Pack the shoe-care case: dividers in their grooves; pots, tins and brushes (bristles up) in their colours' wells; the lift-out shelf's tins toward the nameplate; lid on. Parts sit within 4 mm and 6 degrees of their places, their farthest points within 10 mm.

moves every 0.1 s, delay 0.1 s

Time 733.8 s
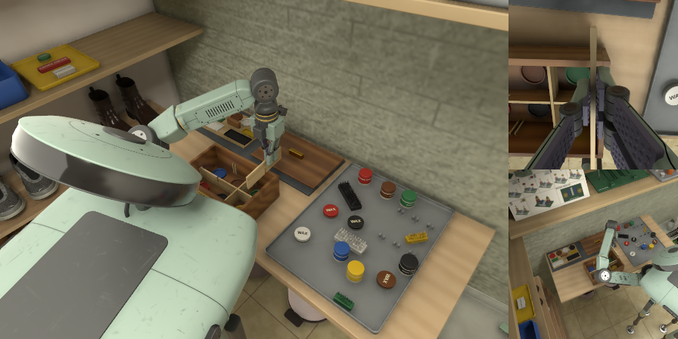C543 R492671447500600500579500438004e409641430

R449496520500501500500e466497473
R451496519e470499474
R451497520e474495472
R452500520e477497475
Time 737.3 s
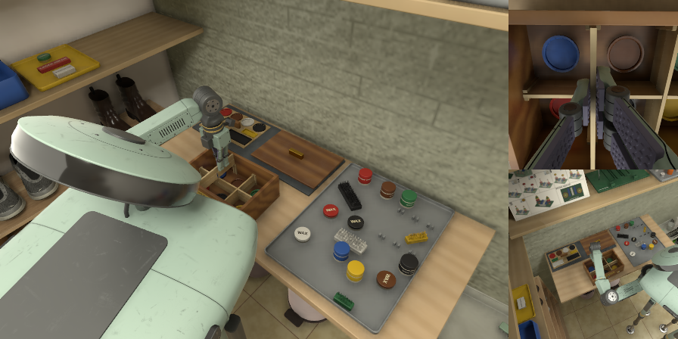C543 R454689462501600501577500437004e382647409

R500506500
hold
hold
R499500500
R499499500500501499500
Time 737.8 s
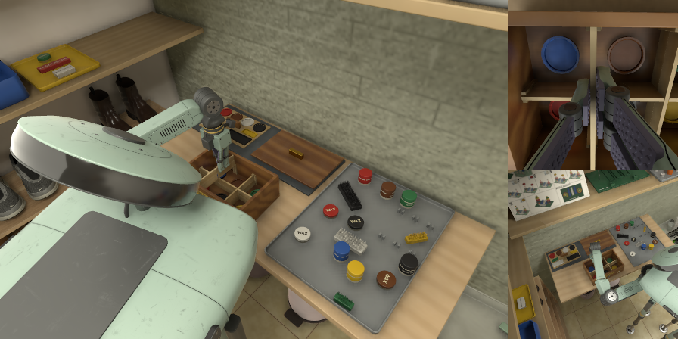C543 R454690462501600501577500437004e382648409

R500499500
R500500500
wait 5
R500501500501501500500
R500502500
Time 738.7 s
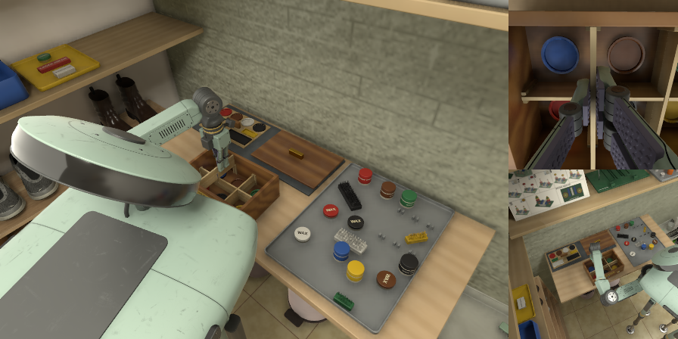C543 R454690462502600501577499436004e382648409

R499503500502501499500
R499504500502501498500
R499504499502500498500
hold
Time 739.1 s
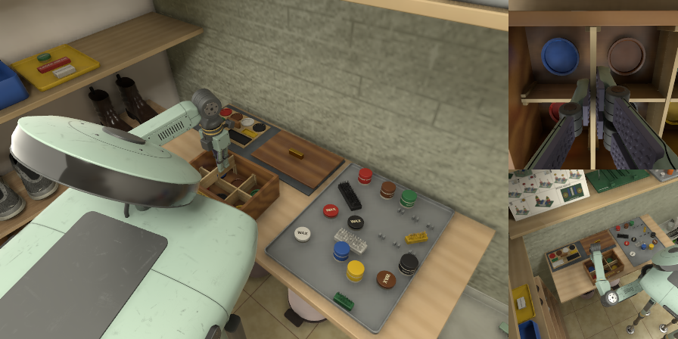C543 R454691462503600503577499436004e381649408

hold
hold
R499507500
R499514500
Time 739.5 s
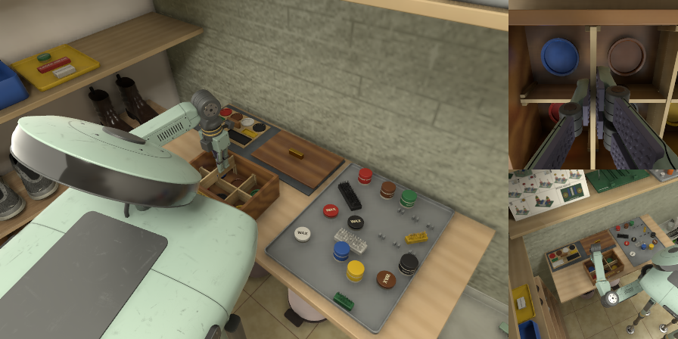C543 R454691462503600503577500436004e380650407

R500519500
R500520500
R499517500
R499514500
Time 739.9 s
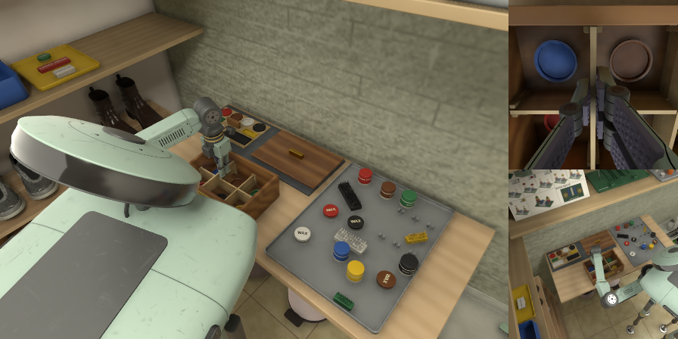C543 R454698462503600503577500436004e380652408

R499511500
R499509500
R499506500
hold
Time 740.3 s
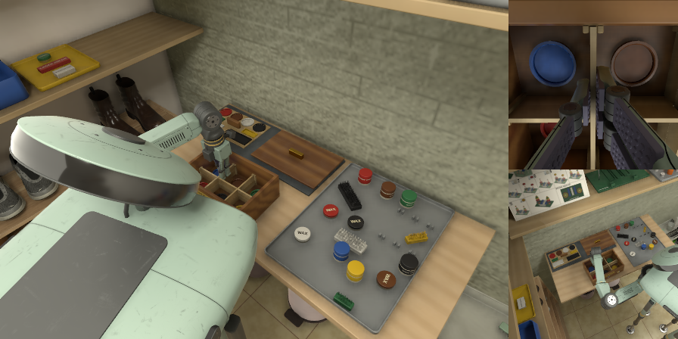C543 R454701462504600504577500436004e379654408

hold
R500503500
R500501500500500500510
R499500500500500500509
hold
R500499500
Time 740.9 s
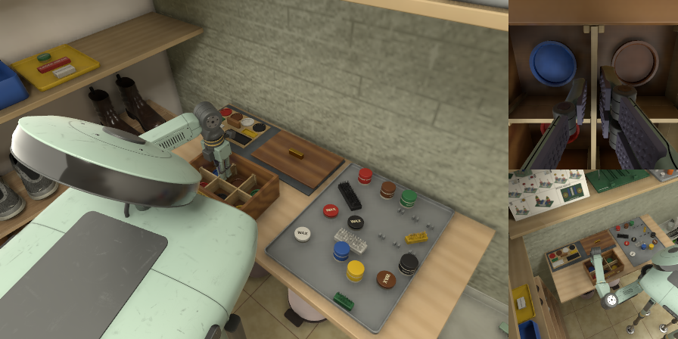C543 R453701462504600504577500436015e379654407

R500499500
R500495500
R500489500
R500480500
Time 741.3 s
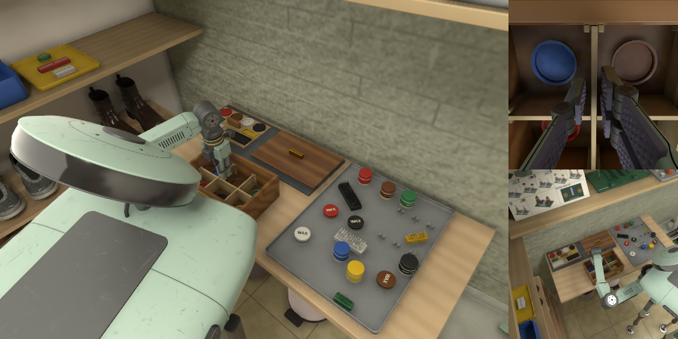C543 R453699462504600504577500436015e379654407

R501473500
R501465500
R503461498
R515465489
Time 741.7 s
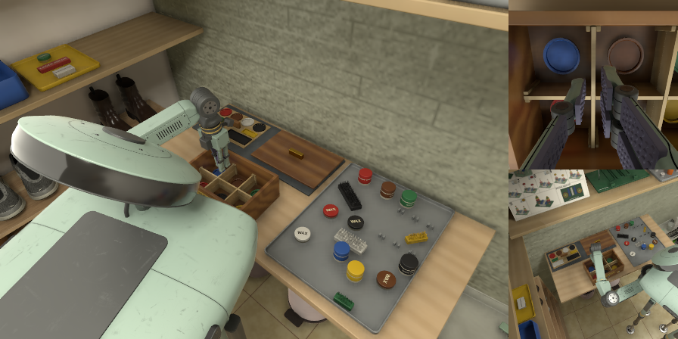C543 R454686462504600504577500436015e381648407

R530473479500500500540
R540486472500500500540
R544495469500500500540
R545501468499500500538e521488515
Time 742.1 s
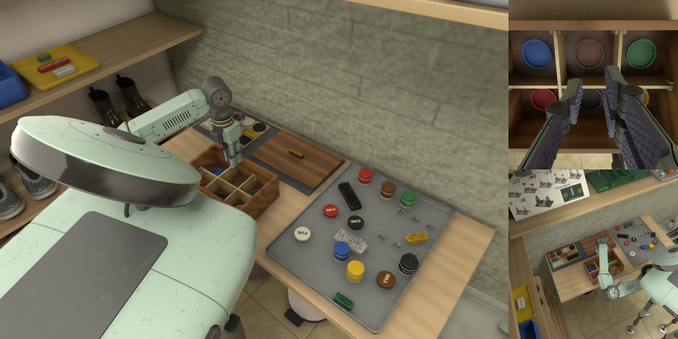C543 R467677452504600504577500436026e386640409

R546503468e525498525
R546504469499500500500e528499527
R547505468499500500500e533500529
R547505467e538500529
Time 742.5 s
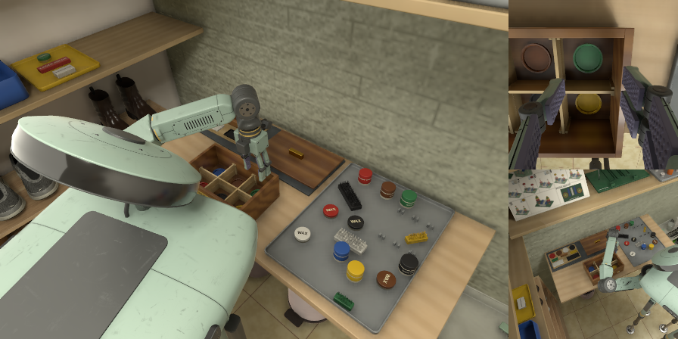C543 R487678439503600504577500436060e396637418

R545504468499500500500e541503530
R546504467499500500500e547501528
R546504469499500500500e550503526
R545504469499500500500e552503522
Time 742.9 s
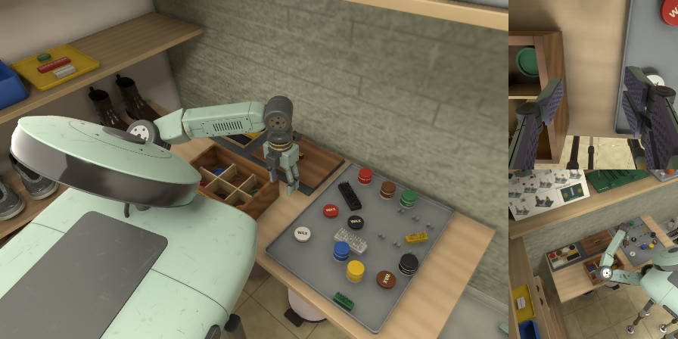C543 R506680425502600503577501436060e414636430

R545504469499500500500e553499516
R546504468499500500500e558503514
R545503468e557501509
R546504468499500500500e559504506
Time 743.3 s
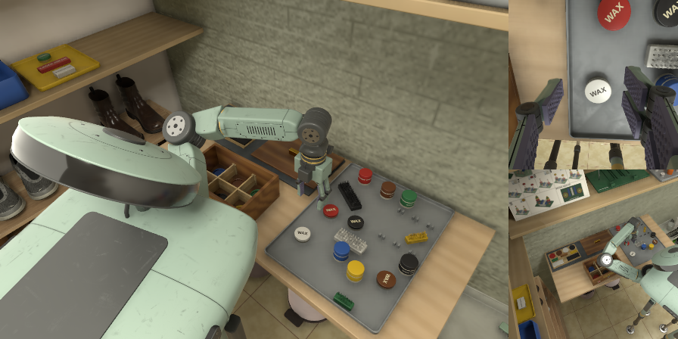C543 R526681411500600501577501436060e438637438

R546503469e560507503
R545504469e557503496
R545504468e553497489
R546503468e555504488
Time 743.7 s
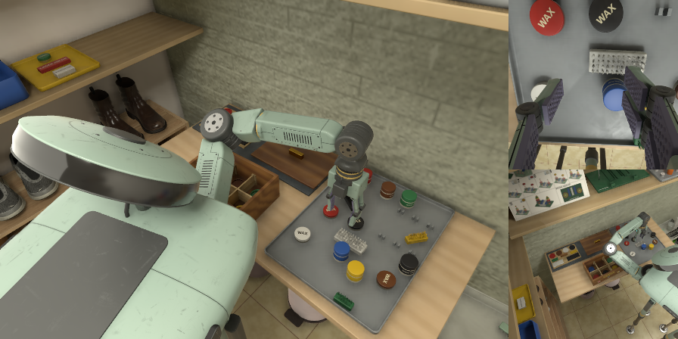C543 R546683398499600501577501436060e464638439

R546503469499500499500e556511487
R546504469e552508482
R546504469e548503477
R546504469
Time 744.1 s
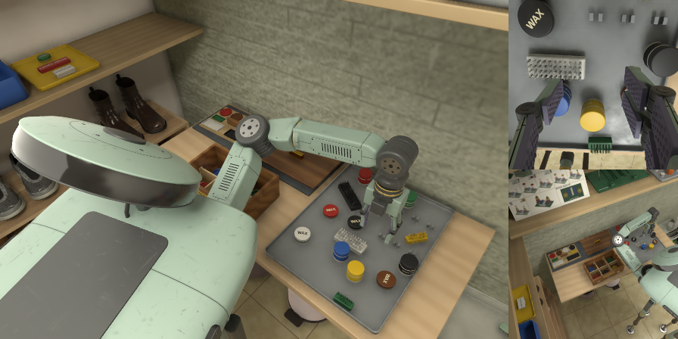C543 R565684384499600500577500436060e488640432

R544507471
R534516477
R522523486
R511521494
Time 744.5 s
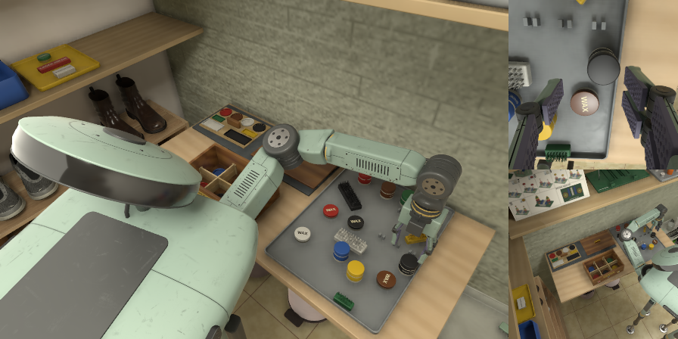C543 R581689372499600500577501436060e506641421

R504515499
hold
R500502501
hold
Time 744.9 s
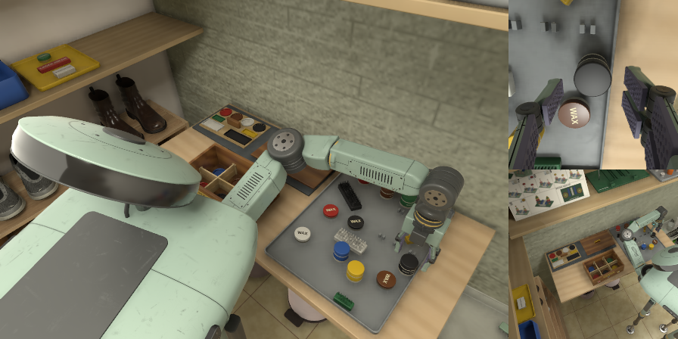C543 R583695371500600500577500436060e508644420

hold
R500505500
R500511500
R500517500
R500520500
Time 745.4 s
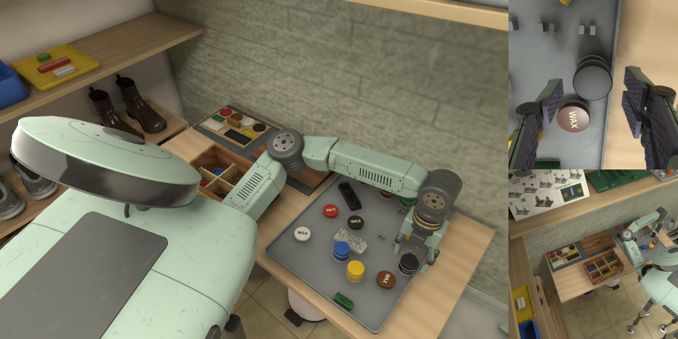C543 R583698371500600500577500436060e508645421

R500518500
R499513500
R500506500
R500502500
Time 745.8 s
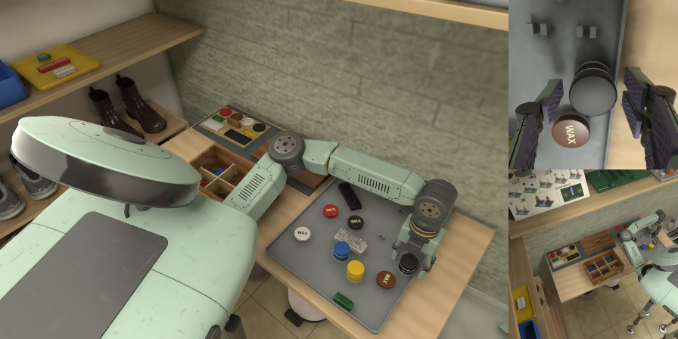C543 R583704371500600500577500436060e508648422

hold
R500500500500500500472
hold
hold
hold
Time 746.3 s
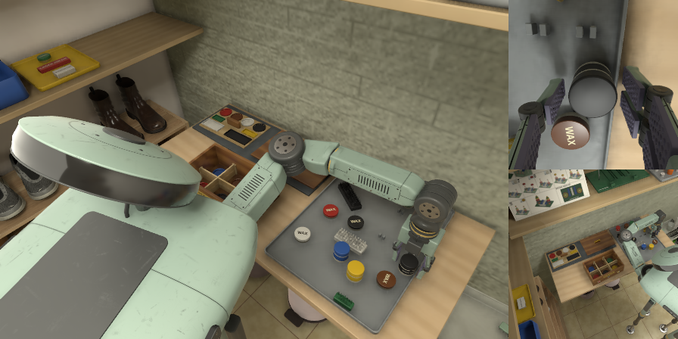C543 R583705371500600500577500436054e508649422

hold
hold
hold
hold
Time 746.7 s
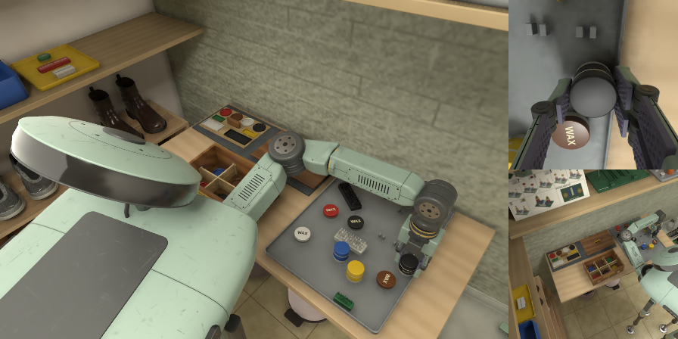C543 R583705371500600500577500436041e508649422

hold
hold
R500495500
R500490500
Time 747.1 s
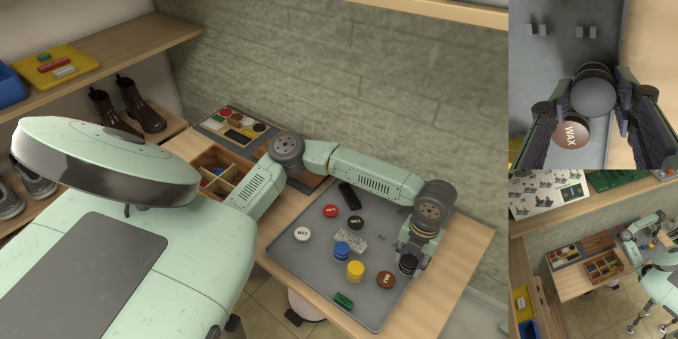C543 R583704371500600500577500436041e508649422

R500484500
R498479501
R487474507
R474472514
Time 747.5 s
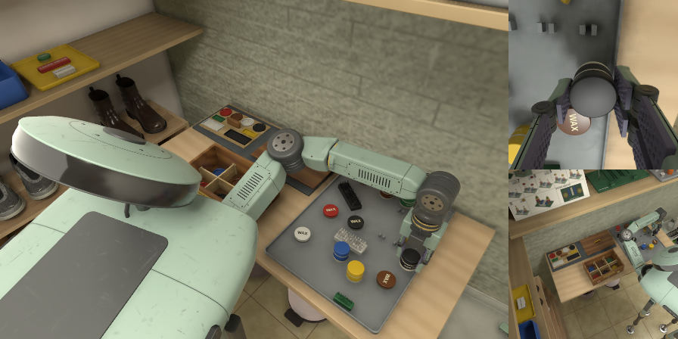C543 R582697372500600500577500436041e508646422

R463476520e467490520
R457482524e462494523
R454487526e456496524
R453490526e454497522
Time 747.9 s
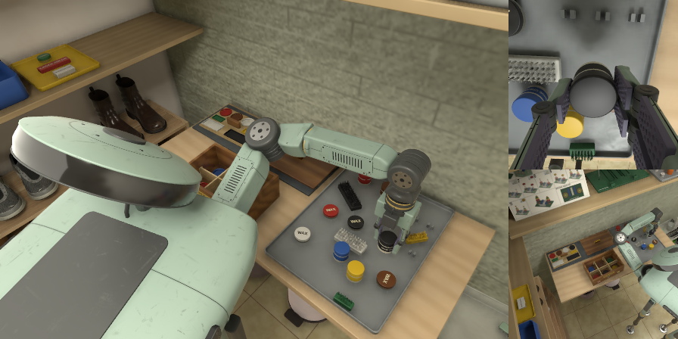C543 R566688381501600500577499436041e494641429

R452492526e453500520
R452492527e452502518
R453492526e452504515
R453492526e451505512
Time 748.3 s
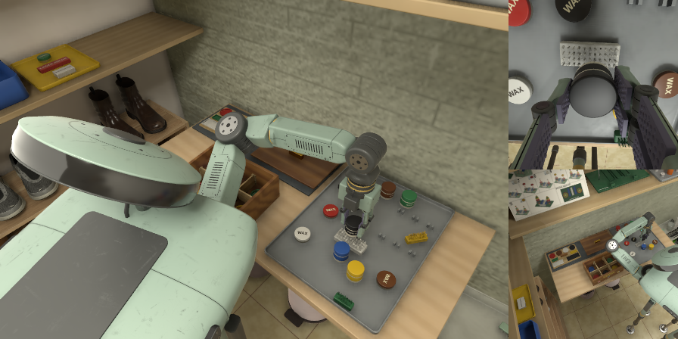C543 R547684391501600500577499436041e474641438

R452492527e449508510
R452492527e449509507
R453492526e449509503
R453492526e443498494
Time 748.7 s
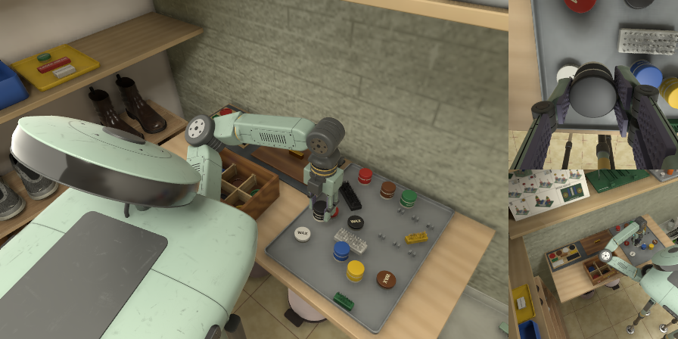C543 R526680403501600500577499436041e451644443

R452492526e442498490
R453491525e444498486
R453492526500500501500e443497481
R452493527e441493473
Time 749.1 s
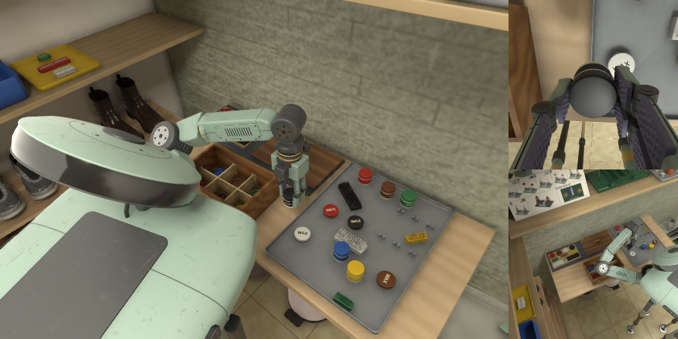C543 R506677414501600500577499436041e427645439

R453493526e447499473
R453494525e450499469
R452494525e452496464
R452494524e457496462
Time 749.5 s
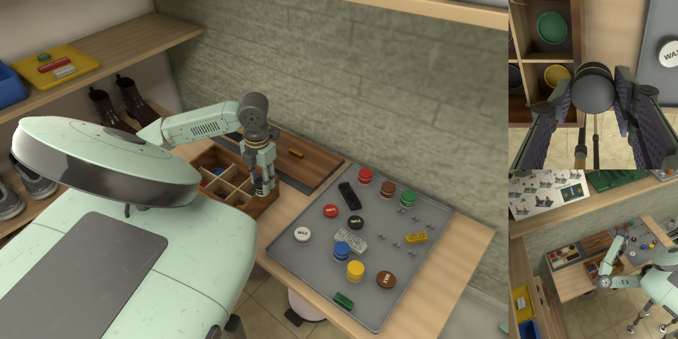C543 R486674424501600500577499436041e403644427

R451494523e461496460
R451495523e465494458
R452495523e472496462
R455497522e478498466
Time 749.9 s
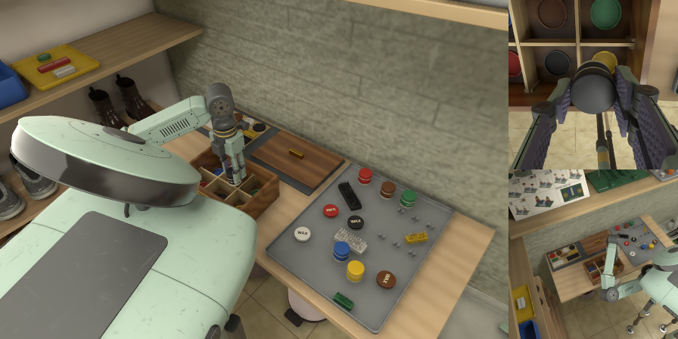C543 R465672434501600500577499436041e385643410

R465509517e483500472
R478519510e488506484
R490520505
R497514502
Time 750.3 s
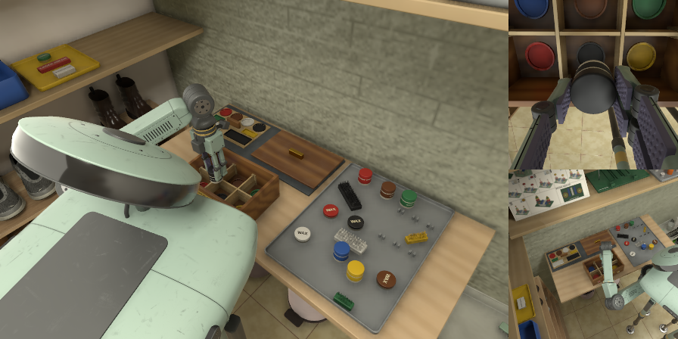C543 R451677440500600500577500436041e377644398

R500506500
hold
hold
R500507500
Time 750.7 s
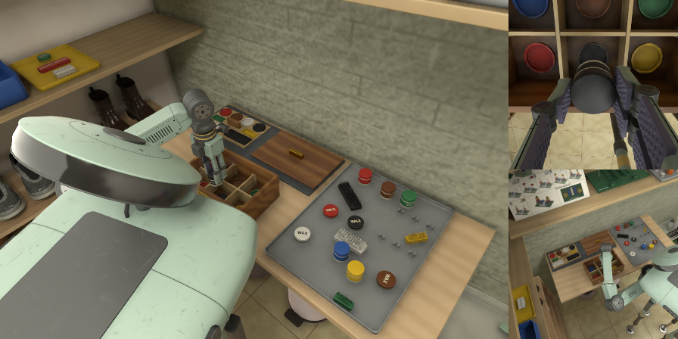C543 R451679441500600500577500436041e376646398

R499516500
R499528500
R500535499
R500536500
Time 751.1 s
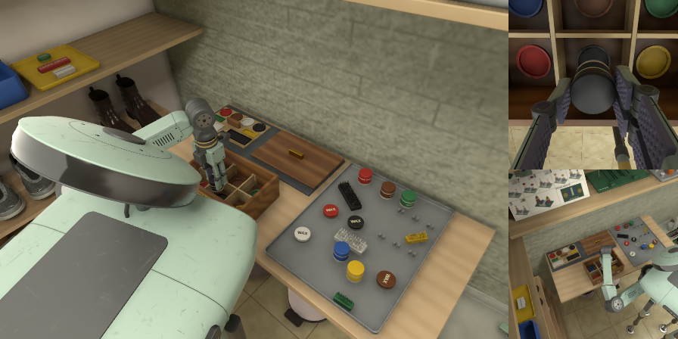C543 R451688441500600500577500436041e375649398

R500533500
R500525500
R500515500
R500509500
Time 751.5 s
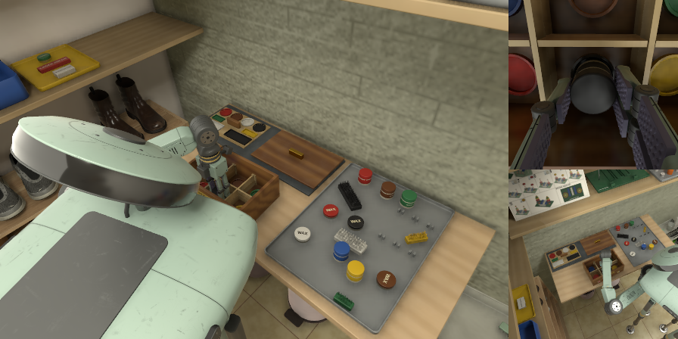C543 R451701441500600500577500436041e373656398

R500508500
hold
R500507499
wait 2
R499502499
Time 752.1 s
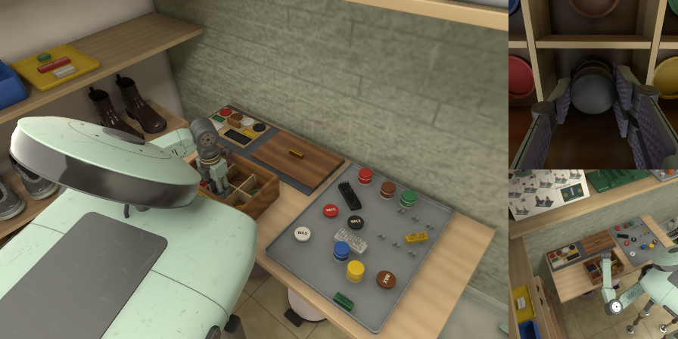C543 R451701441501600501577500436041e373657398

R499499499
hold
R499500499
R499503499
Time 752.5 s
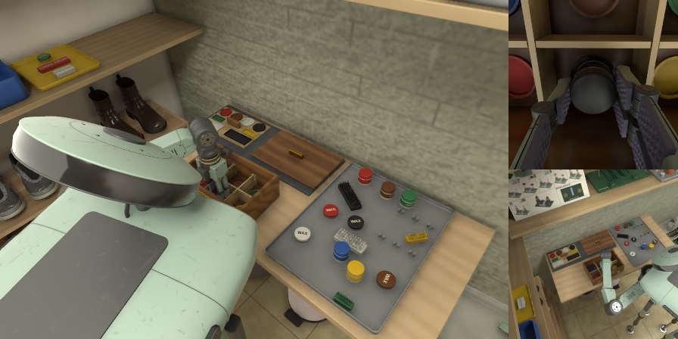C543 R451701441501600501577500436041e372657398

R499506499
R499507499
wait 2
R499503499
R499501499499500501510
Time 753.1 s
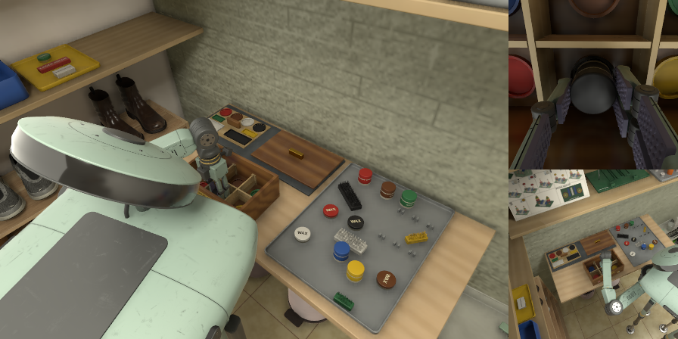C543 R451701441501600501577500436041e372657398

R499500499499500501505
R500499499
hold
R500499500
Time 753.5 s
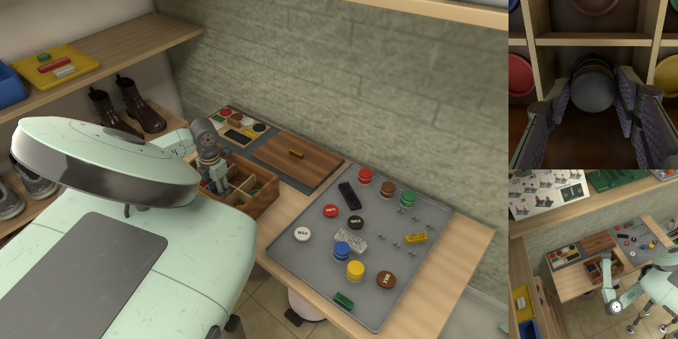C543 R451701440500600500577500436046e372657398

R500495500
R500488500
R500479500
R500471500
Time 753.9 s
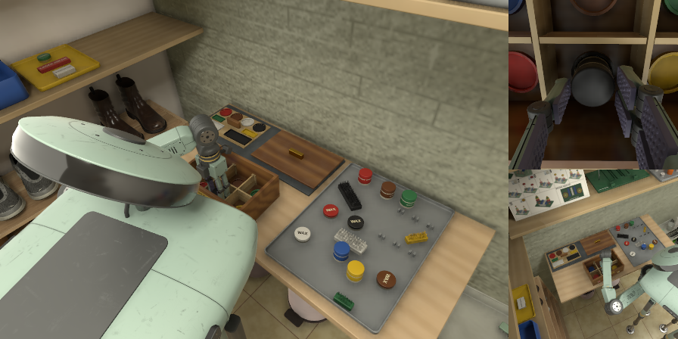C543 R451698440500600500577500436046e373655398

R500464500
R503460499
R517464492
R532473484500500500510
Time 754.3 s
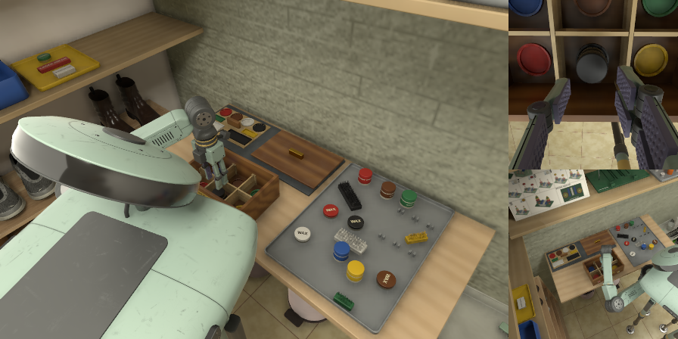C543 R452682440500600500577500436046e375648398

R544485479
R548497477e526484527
R550503475e530492534
R550505473e533491533
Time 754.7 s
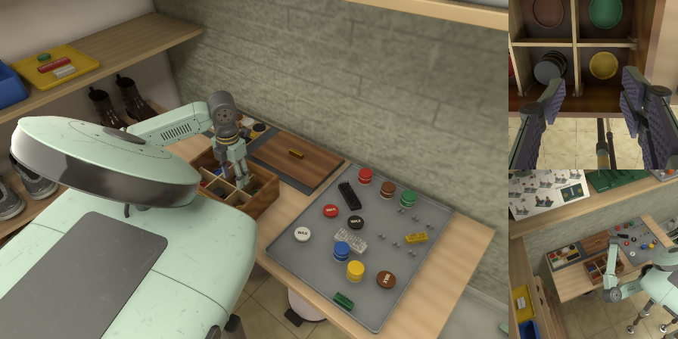C543 R470677431500600500577501436056e384638405

R548505471e537495534
R547506470e541501538
R547506469e546502538
R546505467e552503536
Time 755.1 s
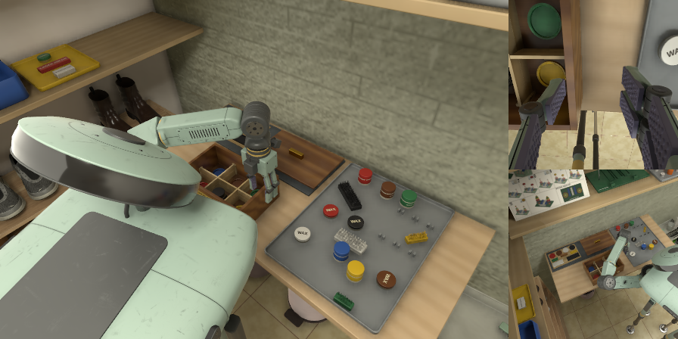C543 R491679418499600500577501436056e400636421

R544505466e555504532
R543505466e558504527
R544505464e563504523
R543505463e566507519
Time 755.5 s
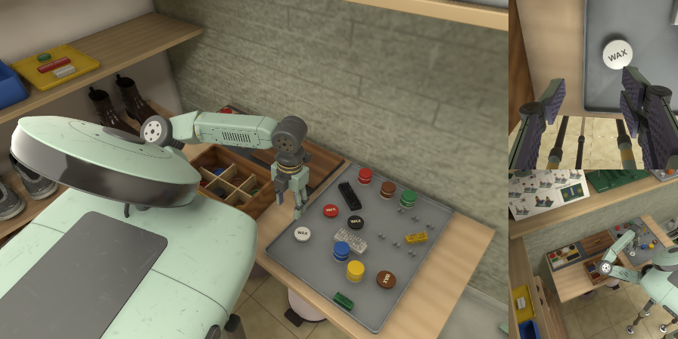C543 R510681404499600500577501436056e424636434

R541505462e565504511
R540505462e563503505
R541505461e565503500
R540505462500500499500e565507496
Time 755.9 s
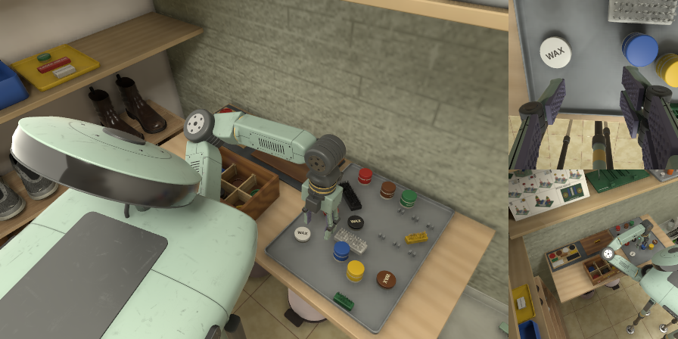C543 R528683387499600500577501436056e453637439

R540506462e563508491
R539508462e556503485
R530516471e539502487
R520523482
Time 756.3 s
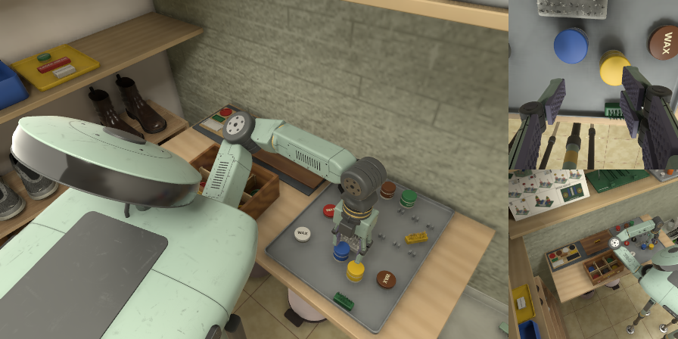C543 R544687371499600500577501436056e479639435

R510522492
R503515498
hold
R500502501
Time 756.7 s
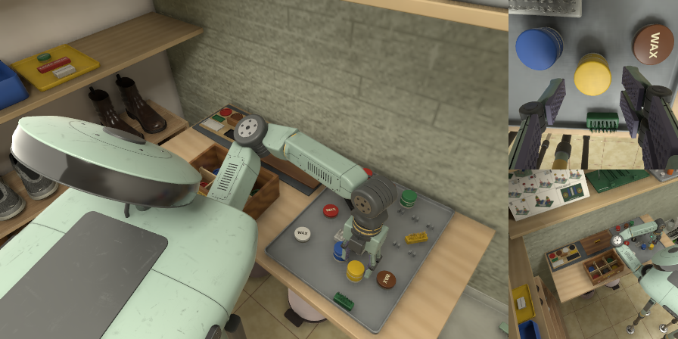C543 R548694368500600500577501436056e487641433

hold
hold
R499505500
R499511500
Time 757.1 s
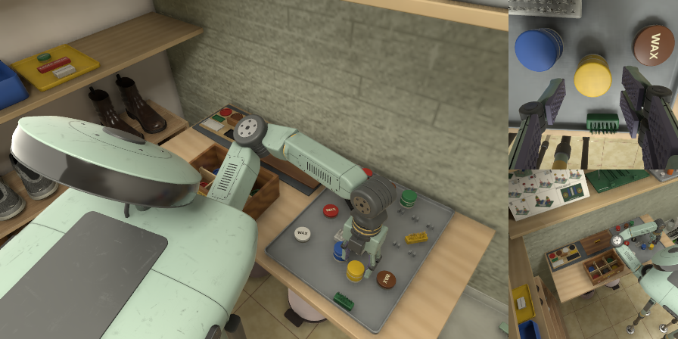C543 R548695368500600500577500436056e486641433

R500518500
R500520500
R500517500
R500513500
